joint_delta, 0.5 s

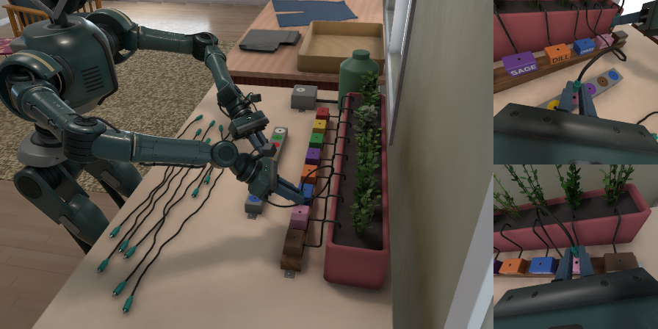R joints 87 38 -103 64 -122 24 43, 747 -271 117, 83 13 -55, 15 -99 -1, 13. L joints 79 22 -96 83 -139 30 48, 623 -37 87, 64 -54 -55, -65 -76 -1, 12. Torso joints 328. Base. Camera 846 -1152 780, -21 81 -54, 97 23 -3

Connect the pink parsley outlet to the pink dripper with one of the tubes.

R465490517494434490547488 L452494518489438490520488 B500500500
